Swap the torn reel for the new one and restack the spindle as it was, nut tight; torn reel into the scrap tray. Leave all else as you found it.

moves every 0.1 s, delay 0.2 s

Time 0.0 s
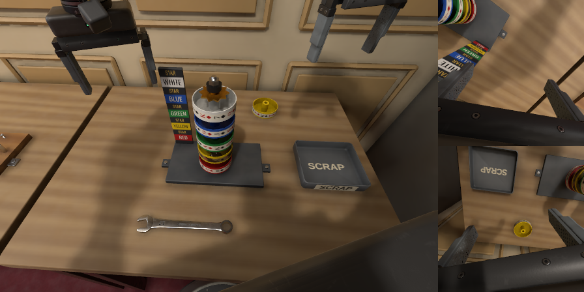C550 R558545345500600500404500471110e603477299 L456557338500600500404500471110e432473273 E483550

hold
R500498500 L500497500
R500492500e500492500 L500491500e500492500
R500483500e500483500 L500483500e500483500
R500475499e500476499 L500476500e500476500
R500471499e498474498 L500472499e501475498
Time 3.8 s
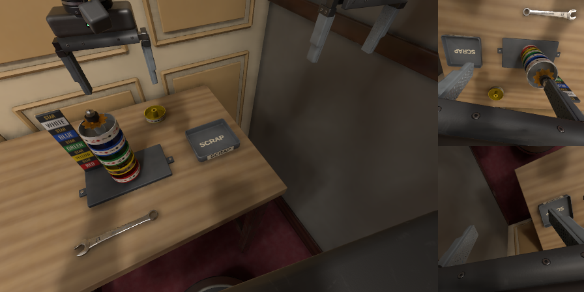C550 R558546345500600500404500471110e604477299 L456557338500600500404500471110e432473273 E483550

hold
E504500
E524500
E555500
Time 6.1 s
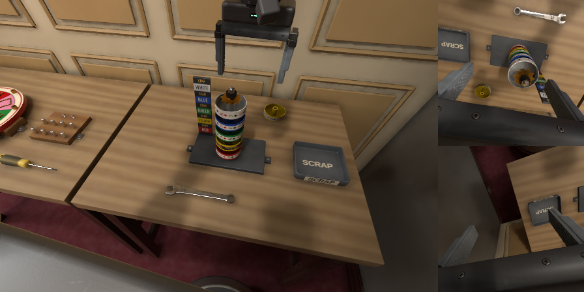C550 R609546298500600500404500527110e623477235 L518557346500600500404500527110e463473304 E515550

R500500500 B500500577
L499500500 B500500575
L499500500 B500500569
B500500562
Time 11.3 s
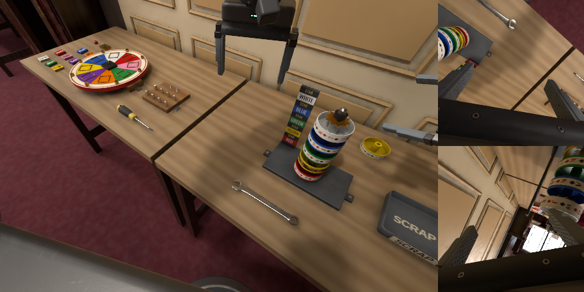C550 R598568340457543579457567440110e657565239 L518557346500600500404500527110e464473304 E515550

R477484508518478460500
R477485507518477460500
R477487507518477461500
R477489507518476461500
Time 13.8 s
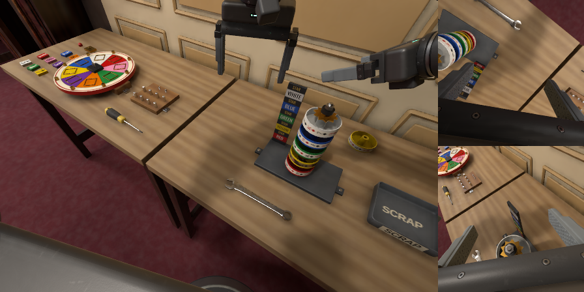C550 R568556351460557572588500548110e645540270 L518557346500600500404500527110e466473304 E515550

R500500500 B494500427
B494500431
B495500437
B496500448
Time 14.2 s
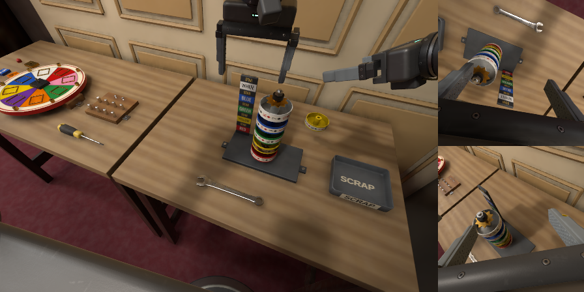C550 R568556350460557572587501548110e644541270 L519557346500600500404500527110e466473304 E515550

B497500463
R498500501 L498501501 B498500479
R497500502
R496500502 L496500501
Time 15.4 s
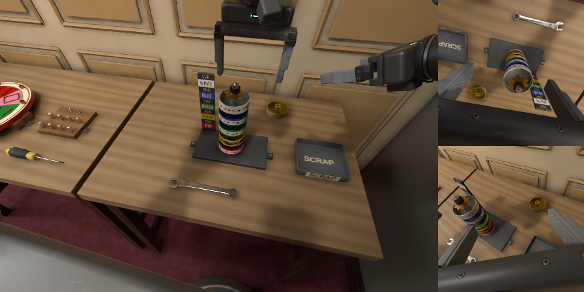C550 R567558351460557572588500548110e643543275 L517558348500600500401500516110e463474306 E515550

R491540498 L492516528500451500460
R492539498 L491515527500452500460e497523528
R492531498500501500500 L492513523500459500460e496523527
R495522499 L494509516500471500460e497519522
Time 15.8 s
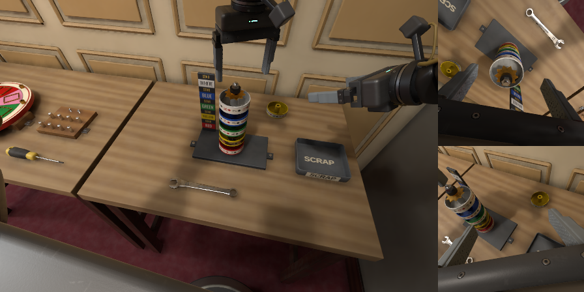C550 R564572350460557572588500548110e643553275 L515564358500600500410500457083e463482316 E515550

R496513499 L496506510501482500471e499512513
R499506499 L498502504501492501500
hold
L500500499500500500500
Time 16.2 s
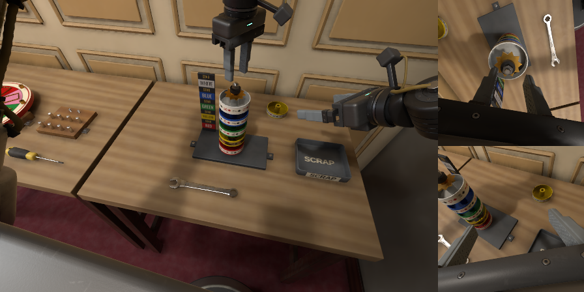C550 R562580350461557572588500548110e643557275 L513567364500600500432500426032e462487322 E515550

L500500500
hold
L500502501500500500497
L501506501
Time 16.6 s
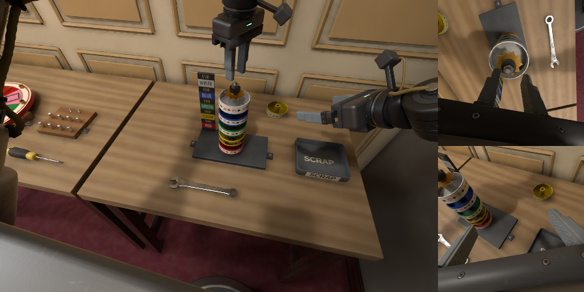C550 R562580350461557572588500548110e643557275 L513567364500600500432500426032e462487322 E515550

L501512501500499500500
L501517502500499500497
R499500500 L500518502500499500496
L500515501
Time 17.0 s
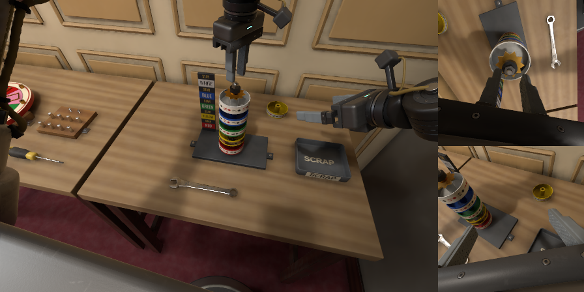C550 R562580350461557572588500548110e642557276 L513571365500600500433500426026e462490324 E515550

L500509500
L501504499
hold
L500500499
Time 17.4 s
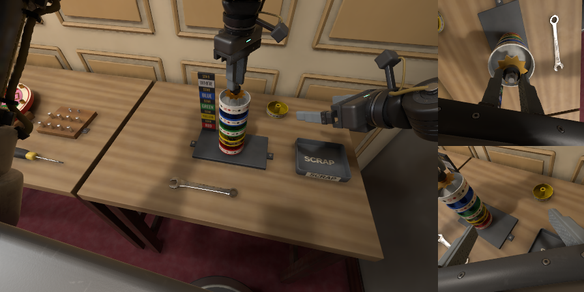C550 R562580350461557572588500548110e642557275 L513576365500600500433500425025e462492326 E515550

L499500500500500500475
hold
hold
hold
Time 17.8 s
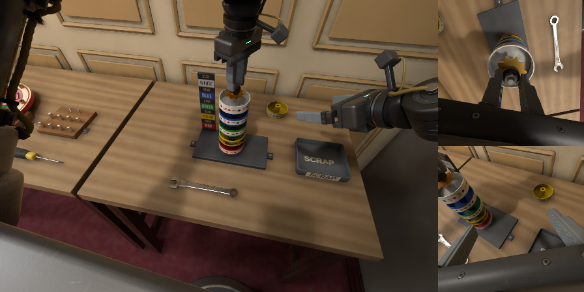C550 R562580350461557572588500548110e642557276 L513576365500600500433500425021e462492326 E515550

hold
hold
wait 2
L500500500500489500500
L500499500500475500500
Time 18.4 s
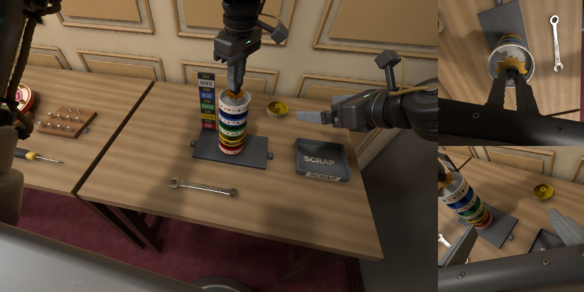C550 R562580350461557572588500548110e642557276 L513576365500600500434500425016e462492326 E515550

L500499500500458500500
L500499500500446500500
L500499500500439499500
L500499500500438500500
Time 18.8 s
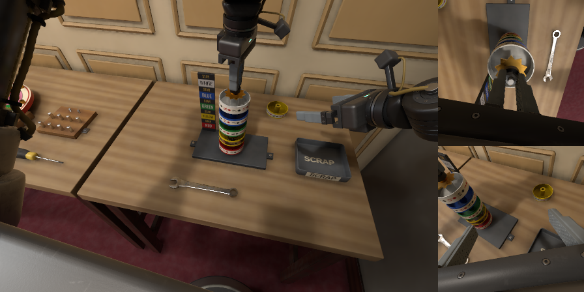C550 R562580350461557572588500548110e642557275 L513576365500600500488500401016e461494328 E515550

L500499500500440500500e498505504
L500499500500440500500e500500501
L500499500501440500500e499498499
L500499500501440500500e500499499
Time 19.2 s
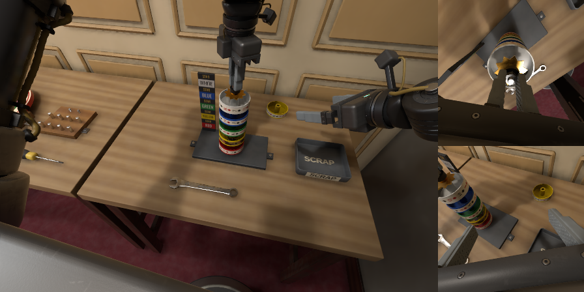C550 R562580350461557572588500548110e642557276 L513576365500600500557500418016e460497331 E515550

L500499500500439500500e500499499
L500499500500439500500e501500500
L500499500500439500500e501499500
L500499500500439500500e501499499
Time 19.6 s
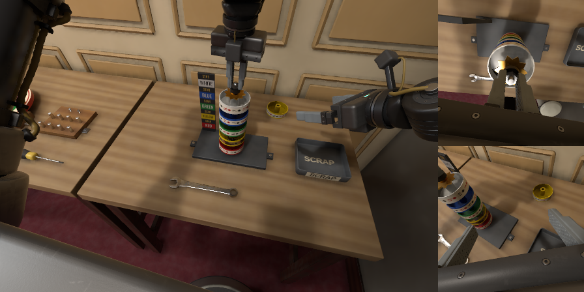C550 R562580350461557572588500548110e643557276 L513576365500600500600500499016e460497331 E515550

L500499500500440500500e501499499
L500499500500439500500e501500499
L500499500500440500500e501500500
L500499500500440500500e501500500
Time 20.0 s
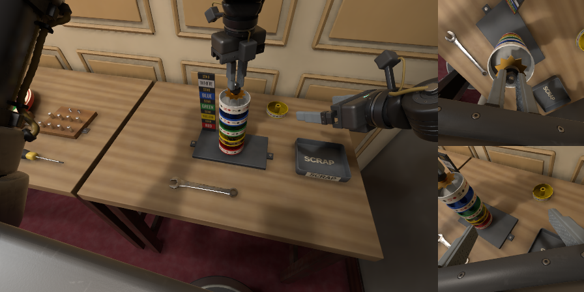C550 R562580350461557572588500548110e642557276 L513575365500600500568500573016e460497330 E515550

L500499500500439500500e501499500
L500499500500439500500e501499499
L500499500500439500500e501500500
L500499500500439500500e501500500
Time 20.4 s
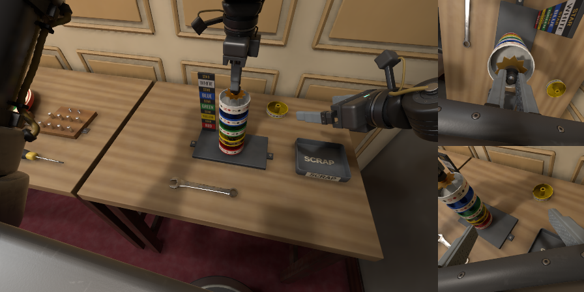C550 R562580350461557572588500548110e643557276 L513576365500600500492500600016e460497330 E515550

L500499500500439500500e500499500
L500499500500441500500e500501500
L500499500500448500500
L500499500500459500500e500500500
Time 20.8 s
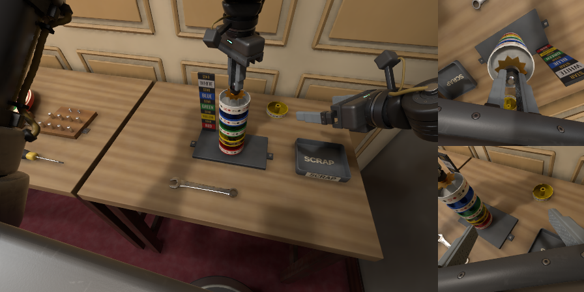C550 R562581350461557572588500548110e643557276 L513576365500600500427500569016e460497331 E515550

L500499500500476500500
L500500500500490500500
hold
hold
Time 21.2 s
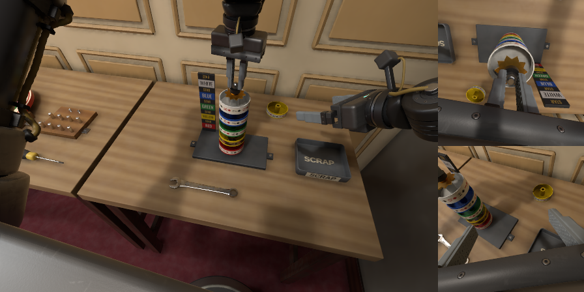C550 R562581350461557572588500548110e642557276 L513576365500600500407500536016e460498331 E515550

L500500500500500500510
L500500500500500500509
hold
hold
L500500500500504500500
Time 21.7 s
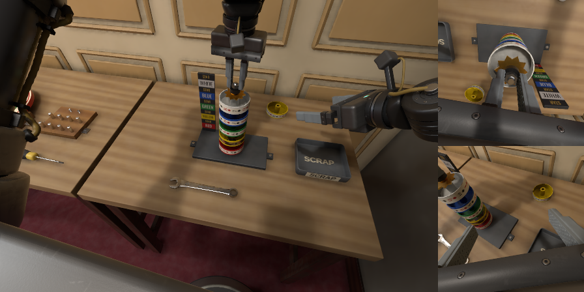C550 R562581350461557572588500548110e642557276 L513576365500600500406500535025e460498331 E515550

L500499499500524500500
L500499499500545500500e503489491
L500500500500557500500
L500499500501560500500
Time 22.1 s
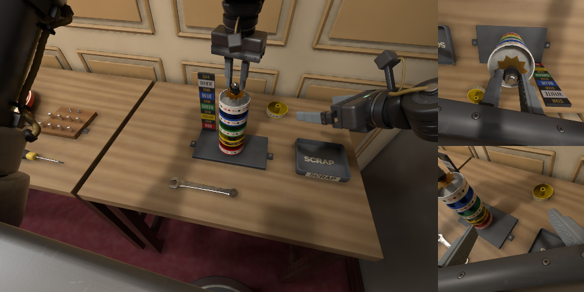C550 R562581350461557572588500548110e643557275 L513576365500600499421500561025e461496329 E515550

L500500500500561500500
L499500500500561500500e501494495
L499500500500561500500e500498498
L500499500500560500500e499500500
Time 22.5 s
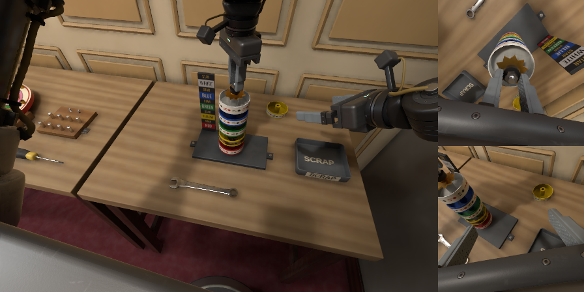C550 R562580350461557572588500548110e642557276 L513576365500600500482500598025e462492326 E515550

L500500500500560500500e500501501
L500500500500561500500e499500500
L500500500500561500500e499499499
L500499500500560500500e499499499
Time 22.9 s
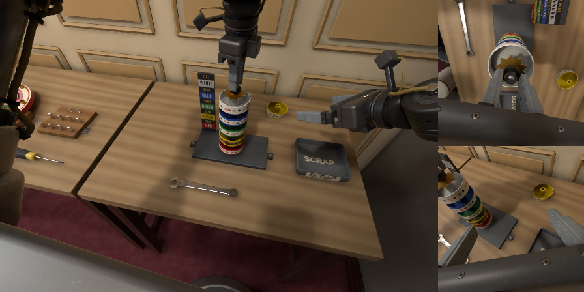C550 R562580350461557572588500548110e642557276 L513576365500600500561500579025e462492326 E515550

L500500500500561500500
L500500500500560500500e499499499
L500500500500561500500e498501501
L500500500500561500500e498502502
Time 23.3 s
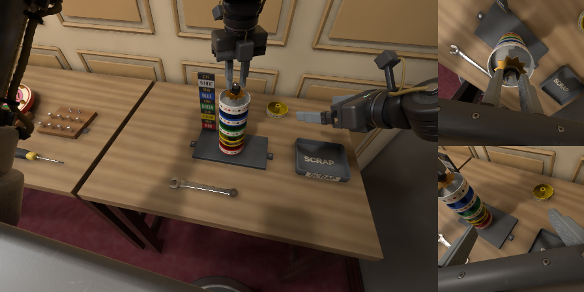C550 R562581350461557572588500548110e643557276 L513576365500600500600500497025e462491326 E515550

L499500500500560500500e499500500
L500500500500561500500e499500500
L500500499500561500500e499501500
L500500499500560500500e499501501
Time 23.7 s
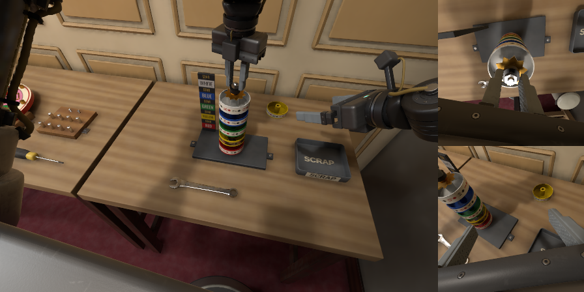C550 R562581350461557572588500548110e643557275 L513576365500600500564500423025e462492326 E515550

L499500500500560500500e499500500
L500499501500560500500e500499500
L500500500500561500500e500500500
L500500500500558500500
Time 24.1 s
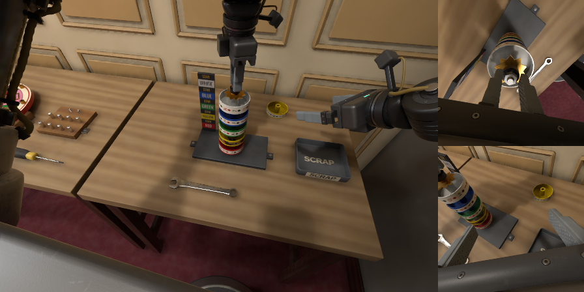C550 R562580350461557572588500548110e643557275 L513576365500600500486500401025e462492326 E515550

L500500499500549500500e500500499
L500499500500537500475
L500500500499520500500
hold
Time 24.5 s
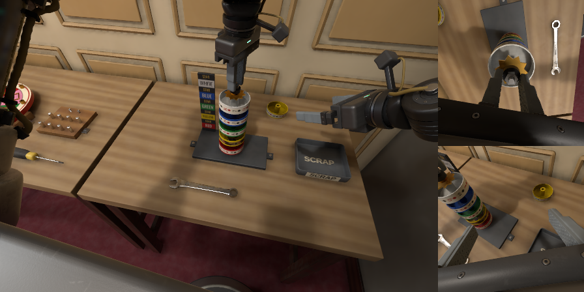C550 R562580350461557572588500548110e642557276 L513575365500600500430500428025e462492326 E515550

L500500499500501500500
hold
hold
L500500500500496500500
